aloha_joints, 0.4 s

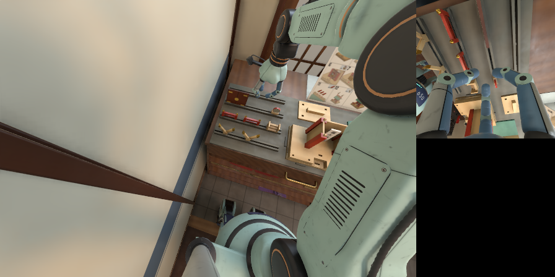R joints -15 26 87 -2 59 59, 513 142 152, 0 1 -100, 72 -69 -1, 29, tips 0 -23 147, 20 11 146, -19 12 146. Torso joints 276. Base. Camera 30 228 641, 40 12 -91, 30 -95 0
[-0.264, 0.461, 1.518, -0.030, 1.030, 1.038, 0.21, 0.000, -0.023, 0.147, 0.020, 0.011, 0.146, -0.019, 0.012, 0.146, 0.276, 0.000, 0.000, 0.000]

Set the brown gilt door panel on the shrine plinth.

[-0.369, 0.558, 1.380, -0.053, 1.076, 0.668, 0.21, 0.000, -0.023, 0.147, 0.020, 0.011, 0.146, -0.019, 0.012, 0.146, 0.276, 0.000, 0.000, 0.000]
